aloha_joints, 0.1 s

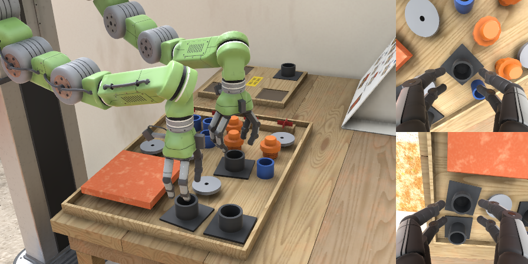R joints -1 42 26 37 130 133 25, 668 -191 896, 0 0 -100, -29 96 0, 61, tips 18 -39 146, 18 38 147, -18 38 147, -18 -38 147. L joints -14 51 12 42 131 133 26, 662 47 896, 0 0 -100, 49 87 0, 61, tips 19 38 146, 18 -39 147, -18 -39 146, -18 38 146. Torso joints 669. Base. Camera 1247 -934 1515, -52 72 -46, 83 56 -5
[-0.251, 0.883, 0.212, 0.741, 2.286, 2.321, 0.451, 0.48, 0.019, 0.038, 0.146, 0.018, -0.039, 0.147, -0.018, -0.039, 0.146, -0.018, 0.038, 0.146, -0.017, 0.737, 0.454, 0.653, 2.277, 2.330, 0.433, 0.48, 0.018, -0.039, 0.146, 0.018, 0.038, 0.147, -0.018, 0.038, 0.147, -0.018, -0.038, 0.147, 0.669, 0.000, 0.000, 0.000]

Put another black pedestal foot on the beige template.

[-0.250, 0.875, 0.183, 0.749, 2.319, 2.272, 0.482, 0.48, 0.019, 0.038, 0.146, 0.018, -0.039, 0.147, -0.018, -0.038, 0.146, -0.018, 0.038, 0.146, -0.019, 0.742, 0.408, 0.663, 2.312, 2.277, 0.472, 0.48, 0.018, -0.039, 0.146, 0.018, 0.038, 0.147, -0.018, 0.038, 0.147, -0.018, -0.038, 0.147, 0.669, 0.000, 0.000, 0.000]
